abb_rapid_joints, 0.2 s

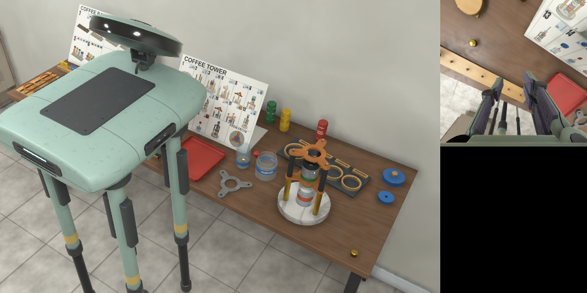R joints -115 99 74 127 -108 -97 135, 459 273 151, -1 -2 -100, 50 -87 1, 40. Torso joints 606. Base. Camera -649 -772 1253, 63 40 -66, 55 -84 2
MoveAbsJ [-115.0,99.2,73.7,127.3,-108.4,-97.1,135.4], vmax, fine, tool0;
g_MoveTo 39.9;
Set_torso [606.4];
Set_base [0.0,0.0,0.0];

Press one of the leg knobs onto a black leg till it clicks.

MoveAbsJ [-115.7,96.7,78.2,119.5,-102.2,-97.1,144.8], vmax, fine, tool0;
Set_torso [607.5];
